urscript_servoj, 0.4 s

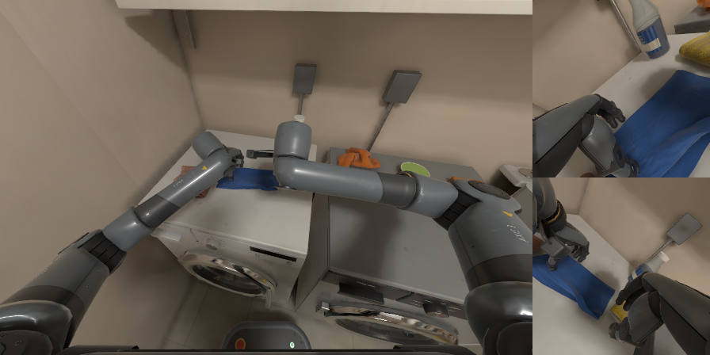R joints 60 49 -61 124 40 -94 85, 541 -47 962, 0 0 -100, 100 -9 0, 32, tips 17 23 123, 26 71 125, 6 71 124, -15 70 121. L joints 37 37 -39 99 31 -69 36, 655 123 868, 4 -1 -100, -97 25 -4, 65, tips 16 -2 123, 27 -84 125, 6 -84 125, -16 -84 121. Torso joints 609. Base. Head 0 46. Camera 130 0 1366, 70 0 -72, 0 -100 0
servoj([1.0444, 0.8520, -1.0635, 2.1695, 0.6898, -1.6426, 1.4866]) # right
rq_move(171) # right
set_thumb([0.017, 0.023, 0.123]) # right
set_index([0.026, 0.071, 0.125]) # right
set_middle([0.006, 0.071, 0.124]) # right
set_ring([-0.015, 0.070, 0.121]) # right
servoj([0.6532, 0.6544, -0.6836, 1.7269, 0.5436, -1.2072, 0.6281]) # left
rq_move(81) # left
set_thumb([0.016, -0.002, 0.123]) # left
set_index([0.027, -0.084, 0.125]) # left
set_middle([0.006, -0.084, 0.125]) # left
set_ring([-0.016, -0.084, 0.121]) # left
set_torso([0.609])
set_base([0.000, 0.000, 0.0000])
set_head([-0.0008, 0.8009])

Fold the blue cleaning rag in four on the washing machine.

servoj([1.0454, 0.8509, -1.0636, 2.1675, 0.6905, -1.6426, 1.4860]) # right
rq_move(170) # right
set_thumb([0.016, 0.022, 0.123]) # right
servoj([0.6332, 0.6628, -0.6825, 1.7477, 0.5343, -1.2037, 0.6343]) # left
rq_move(36) # left
set_thumb([0.018, 0.007, 0.122]) # left
set_index([0.028, -0.092, 0.125]) # left
set_middle([0.006, -0.092, 0.124]) # left
set_ring([-0.017, -0.092, 0.121]) # left
set_base([0.000, 0.000, 0.0004])
